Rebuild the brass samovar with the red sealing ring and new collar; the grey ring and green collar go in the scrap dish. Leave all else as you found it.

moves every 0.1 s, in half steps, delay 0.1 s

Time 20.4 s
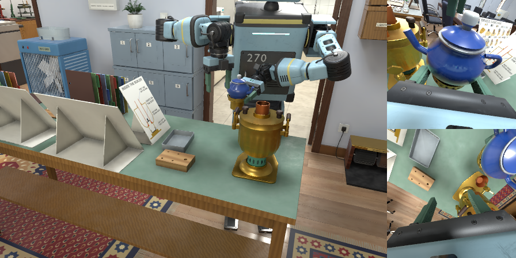C526 R530589523500600501588500547076e473541581 L549613553430537439434500575083e648570542

R576498438498502501500e576492441 L478592559500524500500
R576502438e580498443 L480596552500522500500
R578502437499502498500e584500448 L483596542500520500500
R578506440499502498500 L486592534502518499500
R573504444 L492578522500514500500
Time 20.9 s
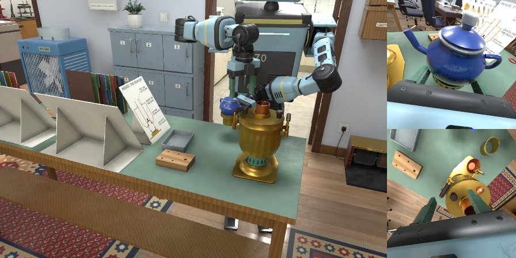C526 R551589507500600501589499545076e495540564 L543638567419537454451500587083e642585547

R564504451 L496560511500508500500
R553506460498502501500 L498540504
R536508471 L501520502
R522508482
R511504491 L500498500
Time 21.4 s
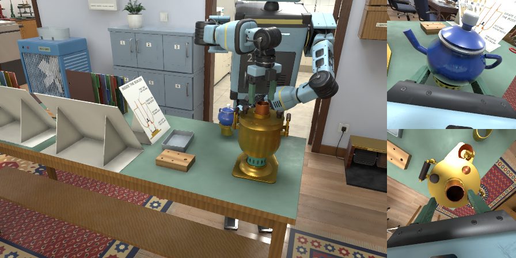C526 R565591496500600501590500544076e515541557 L542650570417538459455500589083e642593551

hold
hold
hold
R503518507 L502510499
R506536513 L500520497e510520510
R504546512 L502522499e516528513
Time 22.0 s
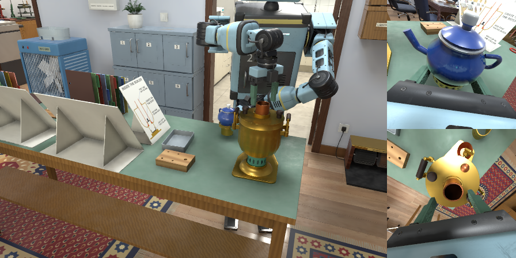C526 R567592496500600500590500544076e517542556 L542651570417538458455500589083e642593552

R502546506 L502514499e514522512
R501542502 L502508499e509512505
R501530502
R500516500
hold
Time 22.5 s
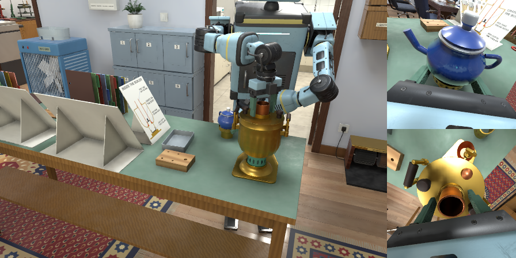C526 R567604498500600500590500544076e515548556 L542654569417537459455500589083e645598554

R500500500
R500500500500500500460 L500506500500500500518
R500500500500500500460
R500500500500500500460
R500498500500500500490
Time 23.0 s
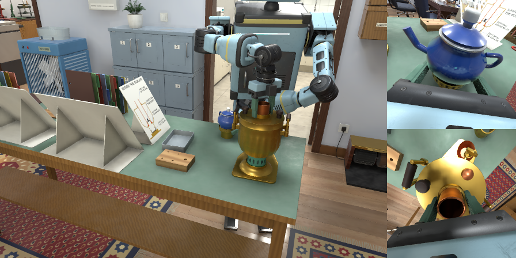C526 R567604498500600500590500544060e515548556 L542655569417537459455499589101e645598554

R500496500500500500490 L504498502
R500478500500500500490e501482502 L522490511
R500454500 L541482519
R502436499 L554476526
R503436500 L560474526500502500470e552498494
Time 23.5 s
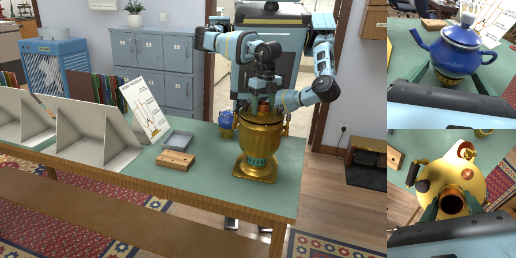C526 R567600497500600500590500544060e515545556 L546653571417537458455500589101e648598553

R502436499 L566468508e564490490
R500440503 L570464485502498499500e582484490
R489456522 L571458461505492496500e592474490
R477470544 L572452442509486492500
R460486568 L564450433515480490500
